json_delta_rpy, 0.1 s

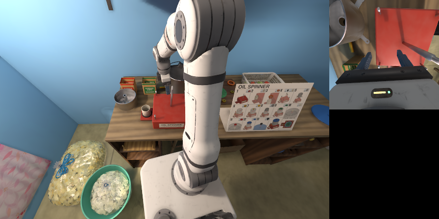R 524 -15 185, -1 -13 -99, -99 11 0, 74. Base. Camera -4 132 689, 59 -15 -80, -24 -97 0

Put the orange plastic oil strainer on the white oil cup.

{"arm": {"position": {"x": 6.1, "y": -24.1, "z": 3.8}, "rotation": {"roll": -1.0, "pitch": 0.1, "yaw": 0.6}}}
